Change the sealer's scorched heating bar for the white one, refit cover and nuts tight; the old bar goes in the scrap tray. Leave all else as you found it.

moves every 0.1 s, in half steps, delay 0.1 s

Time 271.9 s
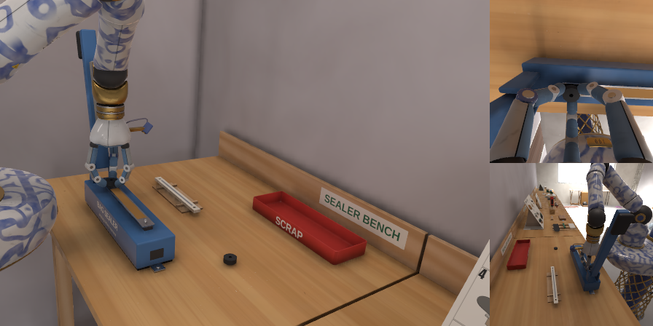C520 R431602484500600500509500400024t500480647i517510647m483512647e449493420

R500496500500606500500t500498500i501501500m498500500
R500496500500610500500t500497500i502501500m497501500
R500498500500610500500t500496499i503502499
R500500500500610500500t500498500
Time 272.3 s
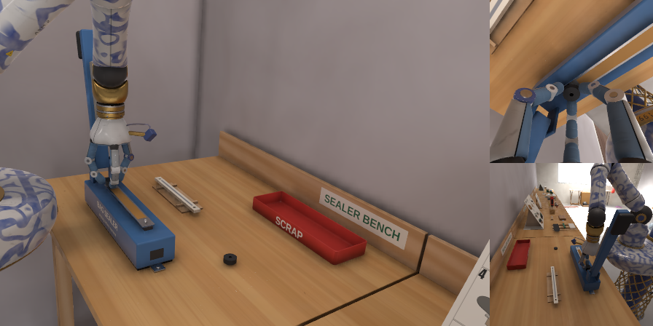C520 R431602484500600500436500424029t500477647i519511647m481512647e442485424

R500500500500610500500m498501500e467476521
R500498500498610500500
R500498500498610500500
R500500500500610498500m499500499
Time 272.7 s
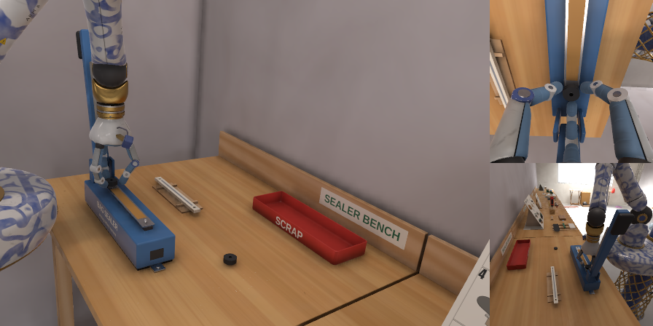C520 R431602484500600500400500497033t500476647i521513646m479513647e434480428

R498500500500610498500t500499500
R500500500500608500500
R500500500500608500500
R500498500498610500500
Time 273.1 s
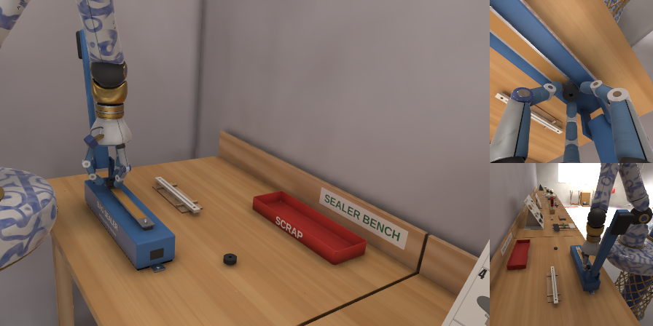C520 R431602484500600501430500571034t500475647i521513646m478513646e426475434

R500498500498610500500
R502500500500610500500
R500502500500610500500
R500502500500608500500e481496515
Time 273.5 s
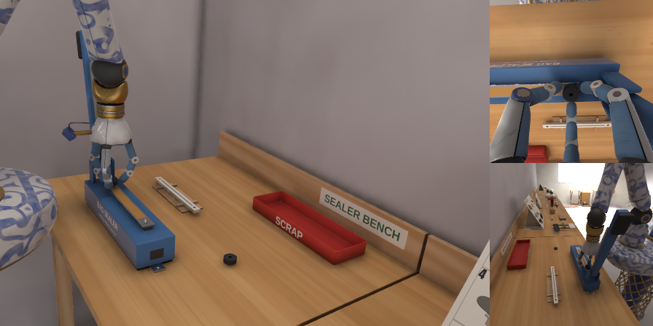C520 R431602484500600500506500600034t500475647i521513646m478513646e419473438

R500502500500608498500
R500502498498602500500
R500502500500564500500
R502500502500522500500i501501501
